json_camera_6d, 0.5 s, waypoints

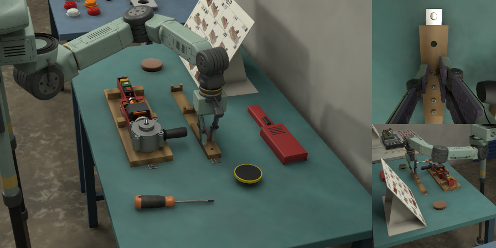R 64 36 1656, -3 84 55, -96 14 -26, 16. Base. Camera 974, 3 -83 -55
{"arm": {"position": [0.064, 0.036, 1.656], "rotation": [0.289, 0.533, -0.796, -0.957, 0.137, -0.256], "gripper": 0.016}, "base": [0.000, 0.000, 0.000]}

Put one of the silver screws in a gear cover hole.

{"arm": {"position": [0.064, 0.038, 1.658], "rotation": [0.297, 0.531, -0.793, -0.954, 0.141, -0.263], "gripper": 0.000}, "base": [0.000, 0.000, 0.000]}
